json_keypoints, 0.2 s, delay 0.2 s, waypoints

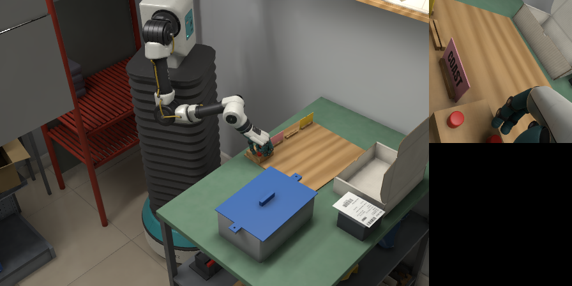R 445 -269 899, -1 0 -100, 99 16 -1, 31, tips 15 24 124, 24 70 126, 7 70 125, -10 40 66, -21 40 59. Base. Camera 865 -1920 2321, -27 73 -63, 95 31 -5
{"arm": {"points": [445.4, -268.8, 1018.7, 419.3, -273.2, 898.9, 469.9, -265.2, 898.6], "thumb": [15.3, 23.6, 124.1], "index": [23.5, 69.8, 125.8], "middle": [6.6, 69.7, 124.9], "ring": [-9.9, 40.2, 66.1], "little": [-21.4, 39.5, 59.2]}, "base": [0.0, 0.0, 0.000]}

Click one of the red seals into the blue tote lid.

{"arm": {"points": [445.7, -268.7, 1018.8, 424.1, -272.5, 898.9, 466.0, -265.8, 898.7], "thumb": [15.3, 27.6, 124.1], "index": [23.5, 63.9, 124.8], "middle": [6.6, 65.7, 124.9], "ring": [-9.9, 40.3, 65.8], "little": [-21.2, 39.5, 58.6]}, "base": [0.2, 0.1, -0.001]}
